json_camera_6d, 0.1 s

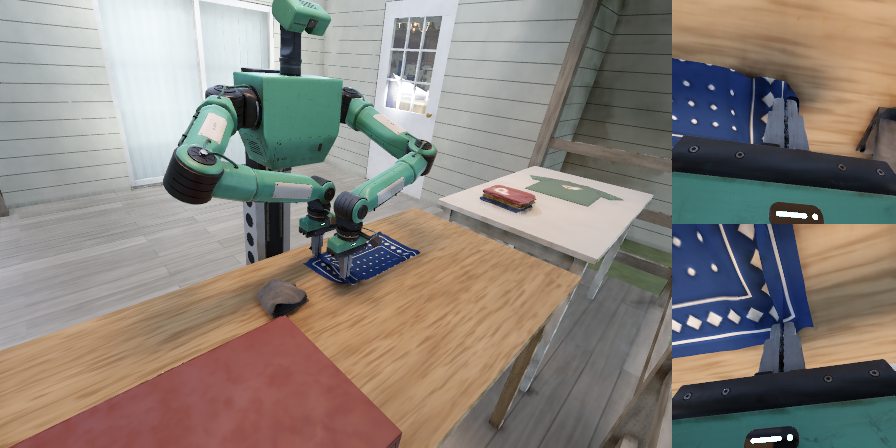R -62 86 1055, -7 89 45, -78 23 -58, 2. L 25 141 963, -7 89 45, -78 24 -58, 2. Base. Camera 1391, 7 -90 -44
{"right": {"position": [-0.062, 0.086, 1.055], "rotation": [0.623, 0.389, -0.679, -0.779, 0.233, -0.582], "gripper": 0.002}, "left": {"position": [0.025, 0.141, 0.963], "rotation": [0.626, 0.389, -0.676, -0.777, 0.236, -0.584], "gripper": 0.002}, "base": [0.000, 0.000, 0.000]}

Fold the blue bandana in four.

{"right": {"position": [-0.065, 0.101, 1.060], "rotation": [0.623, 0.388, -0.679, -0.781, 0.256, -0.570], "gripper": 0.006}, "left": {"position": [0.022, 0.155, 0.969], "rotation": [0.627, 0.384, -0.678, -0.778, 0.250, -0.577], "gripper": 0.000}, "base": [0.000, 0.000, 0.000]}
